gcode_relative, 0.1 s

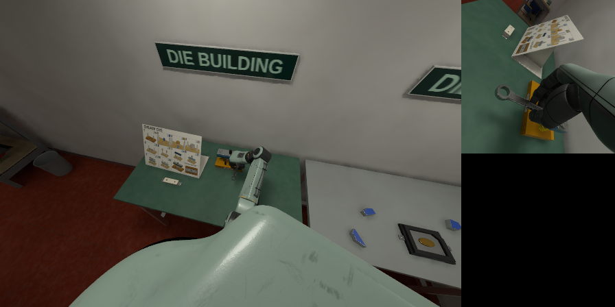R 339 -520 126, 9 -14 -99, 99 12 7, 13, tips 19 38 149, 30 67 149, 8 72 149, -13 52 68. Base. Head -56 52. Camera 72 -63 940, 35 -51 -79, -83 -56 0

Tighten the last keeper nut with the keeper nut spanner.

G91 G1 X6.3 Y1.5 Z0.0 A0.4 B-0.3 C-3.6 S0.0
